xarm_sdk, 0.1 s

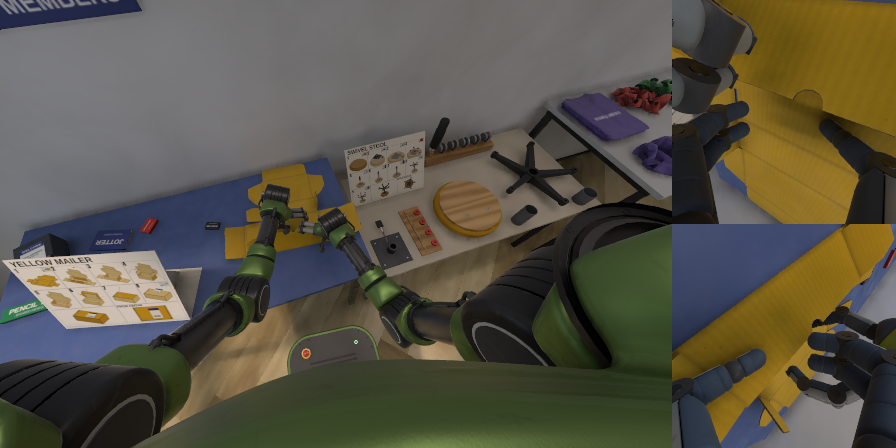R 554 6 47, 44 60 -67, 9 71 70, 37, tips 0 -25 128, 12 29 131, -12 29 131. L 612 48 37, 16 -43 -89, -8 89 -45, 69, tips 0 44 143, 12 -42 144, -12 -42 144. Base. Camera 90 -14 904, 48 -10 -87, -20 -98 0
right.set_servo_cartesian([554.1, 5.7, 46.8, 133.5, 14.8, 157.6])
right.set_gripper_position(247)
right.move_thumb(0.0, -24.7, 128.3)
right.move_index(11.5, 29.0, 130.7)
right.move_middle(-11.5, 28.9, 131.1)
left.set_servo_cartesian([612.4, 47.6, 37.3, -153.3, 6.3, -172.0])
left.set_gripper_position(468)
left.move_thumb(0.0, 44.4, 143.3)
left.move_index(11.5, -42.1, 144.3)
left.move_middle(-11.5, -42.2, 144.3)
base.move(0.0, 0.0, 0.0)

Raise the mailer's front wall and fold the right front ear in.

right.set_servo_cartesian([525.0, 0.9, 66.5, 130.8, 12.3, 157.9])
right.set_gripper_position(385)
right.move_thumb(0.0, -45.7, 134.3)
right.move_index(11.5, 28.4, 130.8)
right.move_middle(-11.5, 28.3, 131.4)
left.set_servo_cartesian([607.9, 47.9, 22.2, -152.1, 5.0, -171.7])
left.set_gripper_position(593)
left.move_thumb(0.0, 62.8, 143.0)
left.move_index(11.5, -42.4, 144.3)
left.move_middle(-11.5, -42.4, 144.3)
base.move(0.3, 0.0, 0.0)
